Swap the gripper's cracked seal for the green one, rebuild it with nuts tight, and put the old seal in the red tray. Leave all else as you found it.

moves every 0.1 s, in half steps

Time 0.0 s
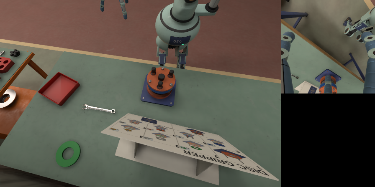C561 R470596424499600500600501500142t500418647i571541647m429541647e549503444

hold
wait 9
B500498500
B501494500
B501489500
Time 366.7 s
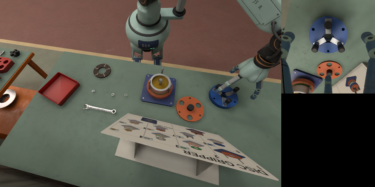C561 R602625322499600500478499402142t500418646i570541647m429541647e553541389

R504526499
R502514501
hold
R498500499
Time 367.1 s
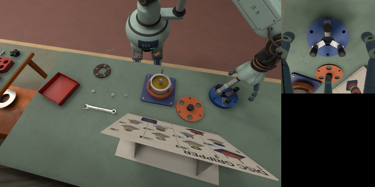C561 R603629322499600499478499402142t500418646i570541647m429541647e553542389

hold
hold
hold
R502504501
R503522503
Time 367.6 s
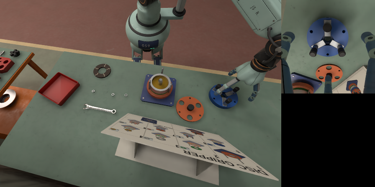C561 R603629321500600499478499402142t500418646i570541647m429541647e553542389

R503542505
R503556503
R502560501
R499558502
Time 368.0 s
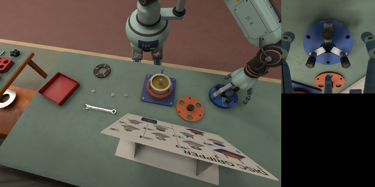C561 R604640322499600500478499402142t500418646i570541647m429541647e555546387

R499550502
R500540500
R500530500
R500514500
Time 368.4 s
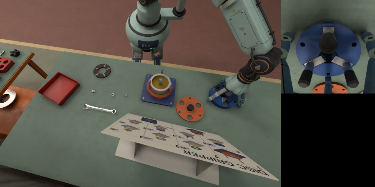C561 R603649322499600500478499402142t500418646i570541647m429541647e556550385

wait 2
Rt500505500i495497500m505497500
Rt500506500
Rt500505500
Rt500504500i496498500m503498500
Rt500503500i496498500m504498500
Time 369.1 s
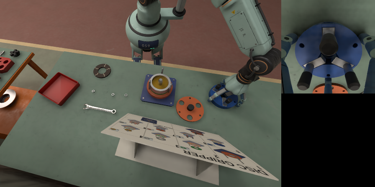C561 R603650322500600499478499402135t500425647i565537647m434538647e556550385

Rt500503500i496498500m504498500
Rt500503500i501500500m503498500
Rt500503500m499500500
Rt500505501i490494502m508495502
Rt500519503i471483502m527484502
Rt500533501i454474497m545474497
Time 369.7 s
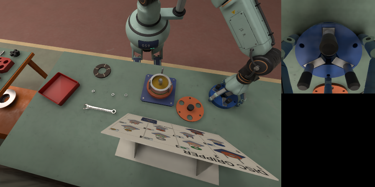C561 R603650322500600499478499402127t500429647i562536647m438536647e556550385

Rt500537500i450472494m550472494
hold
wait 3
R500488500
R500472500
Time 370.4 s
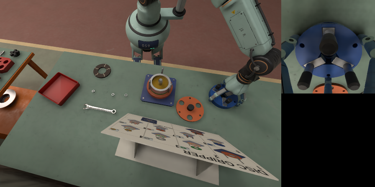C561 R603649322499600500478500402125t500430647i562535647m439535647e556550385

R501448498
R501426498
R500402500
R498390499
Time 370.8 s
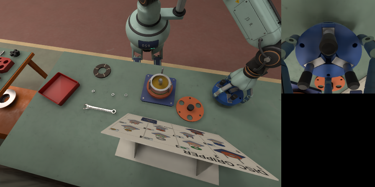C561 R603636322499600499478499402125t500430647i562535647m439535647e554545388

R487382502
R469386505
R430418509
R395456514
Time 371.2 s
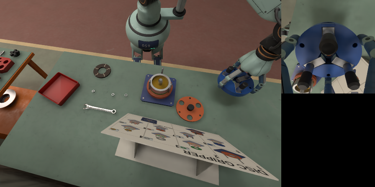C561 R596615323500600499478499402125t500430647i562535647m439535647e547533393

R379482518
R376490519500500500500
R376492519
R376494519
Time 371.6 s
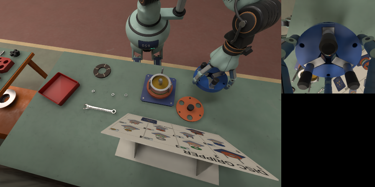C561 R569614327500600499478499402125t500430647i562535647m439535647e532520400

R377494517
R377492517
R383492517500500500500
R390492517
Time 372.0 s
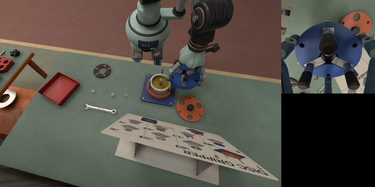C561 R543614331501600499479499402125t500430647i562535647m439535647e521513407

R403492513i450474494m549472494
R419494512
R443502509
R463508505
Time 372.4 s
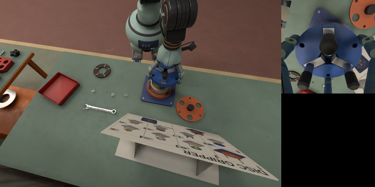C561 R525615333501600499479499402125t500430647i561536647m439535647e515511410

R484506503
hold
R500492500
hold
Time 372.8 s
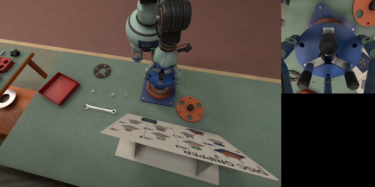C561 R523617334500600499479499402125t500430647i561536647m438534647e515511410

hold
R501498503
R501504503501500503500
R501506503
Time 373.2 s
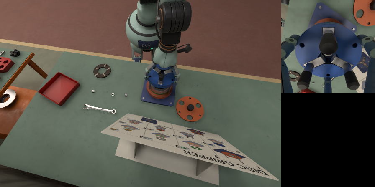C561 R522618334499600499479499402125t500430647i561536647m438535647e515512409

R502506501
R500506500
R499506502
hold
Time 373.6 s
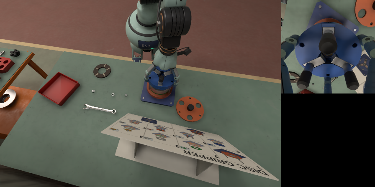C561 R523621334499600500479499402125t500430647i561535647m439534647e515512408

hold
R500492500i451472494m550474494
hold
R500494500
R499504502
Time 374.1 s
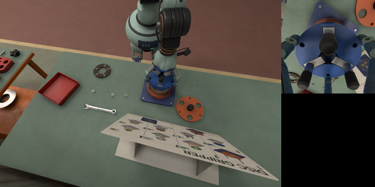C561 R523621334499600500479499402125t500430647i561535647m439535647e515513407

R499516502
R500524500
R500526500
R499522502
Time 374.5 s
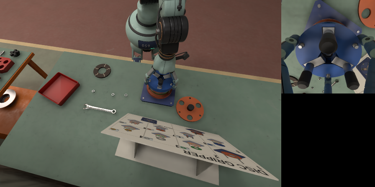C561 R523628334499600500479499402125t500430647i562535647m439535647e516514405

R499518502t499527501i462479499m538480499
R499510502t500509501i487493502m513493502
Rt500499500i501500500m499500500
Rt500497500i503501500m497501500
